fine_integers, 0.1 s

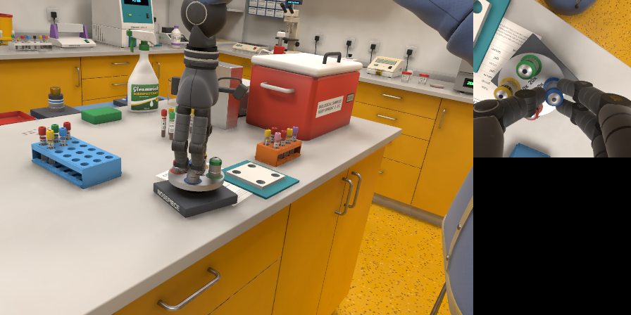R 628 40 97, -1 0 -100, -25 97 0, 12, tips 0 -19 176, 15 16 178, -15 16 178. Base. Camera 298 658 380, 34 -87 -36, -91 -40 10
62763,3954,9681,3919,-31120,-24,1212,0,-1878,17587,1517,1566,17808,-1517,1602,17776,0,0,0

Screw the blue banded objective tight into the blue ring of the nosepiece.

62570,3951,9765,-2767,-31175,43,0,0,-464,16992,1517,429,17386,-1517,578,17387,1,1,3
